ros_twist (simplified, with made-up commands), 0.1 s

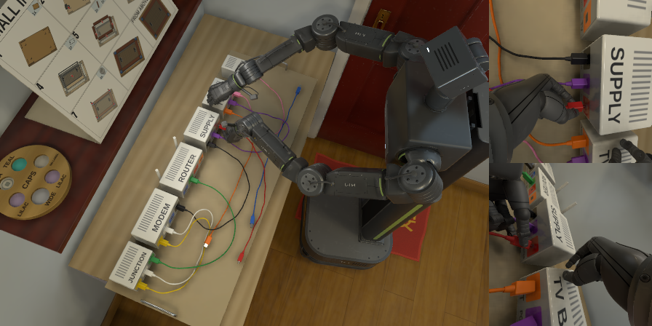R 701 -149 94, 37 -5 -93, 74 62 26, 0, tips 11 32 103, 13 51 105, 6 37 62, -8 34 55, -18 33 50. L 652 -74 52, 55 -69 -47, 3 -54 84, 1, tips 11 -30 104, 13 -50 105, 6 -38 52, -9 -36 47, -18 -35 43. Base. Camera 509 671 1397, 3 -41 -91, -99 -14 3

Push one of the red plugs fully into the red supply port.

right_twist: {linear: {x: 0.000, y: 0.000, z: 0.000}, angular: {x: 0.00, y: 0.00, z: 0.00}}
right_gripper: {position: 0.023}
right_thumb: {thumb_x: 0.000, thumb_y: 0.000, thumb_z: 0.000}
right_index: {index_x: 0.000, index_y: 0.000, index_z: 0.000}
right_middle: {middle_x: 0.000, middle_y: 0.000, middle_z: 0.000}
right_ring: {ring_x: 0.000, ring_y: 0.000, ring_z: 0.000}
right_little: {little_x: 0.000, little_y: 0.000, little_z: 0.000}
left_twist: {linear: {x: 0.006, y: -0.009, z: 0.011}, angular: {x: 0.05, y: 0.19, z: 0.14}}
left_gripper: {position: 0.000}
left_thumb: {thumb_x: -0.011, thumb_y: -0.002, thumb_z: -0.001}
left_index: {index_x: 0.000, index_y: 0.000, index_z: 0.000}
left_middle: {middle_x: 0.000, middle_y: 0.000, middle_z: 0.000}
left_ring: {ring_x: 0.000, ring_y: 0.000, ring_z: 0.000}
left_little: {little_x: 0.000, little_y: 0.000, little_z: 0.000}
cmd_vel: {linear: {x: 0.000, y: 0.000}, angular: {z: 0.00}}
